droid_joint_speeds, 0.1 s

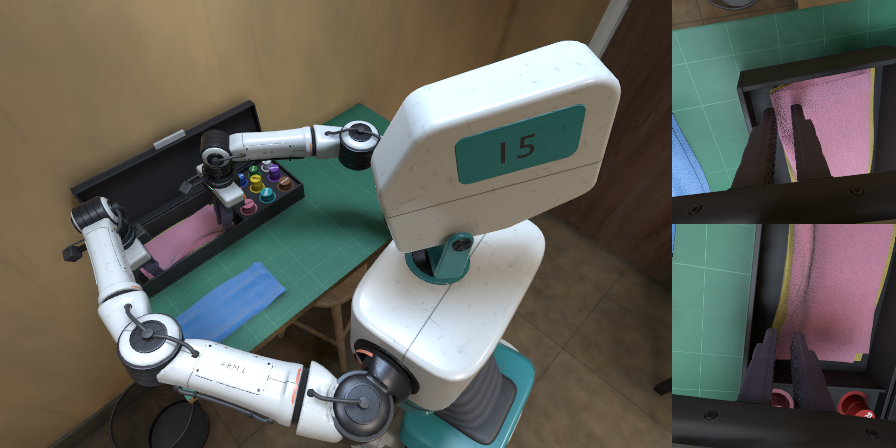R joints 98 -7 -94 39 -83 84 -34, 611 44 829, 14 9 -99, 98 -19 12, 16. L joints 100 27 -100 49 -74 83 -80, 644 240 825, 10 -14 -98, 98 -18 13, 16. Torso joints 199. Base. Camera -23 369 1646, 38 -48 -79, -79 -61 -2

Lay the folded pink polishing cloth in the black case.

[0.19, -0.06, 0.08, -0.11, 0.08, 0.20, -0.04, 0.88, 0.19, -0.02, 0.06, -0.07, 0.03, 0.23, -0.01, 0.87, 0.000, 0.000, 0.000, 0.00]
